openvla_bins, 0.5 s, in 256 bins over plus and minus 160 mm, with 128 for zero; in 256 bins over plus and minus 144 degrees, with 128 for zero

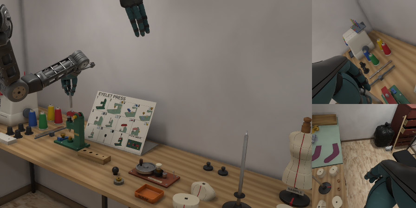R -52 -257 1065, 19 73 66, 34 58 -74, 96, tips 15 -12 123, 21 106 124, 4 106 125, -13 107 122. L -456 -59 1798, -5 96 29, 76 22 -61, 8, tips 16 -35 124, 24 -58 125, 7 -57 125, -10 -42 56. Base. Camera 784, 3 -96 -28

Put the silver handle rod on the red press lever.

128 128 128 128 128 128 255 128 128 128 128 128 128 128 128 128 128 128 128 126 132 150 128 125 127 0 128 128 128 128 128 128 128 128 128 128 128 128 128 128 128
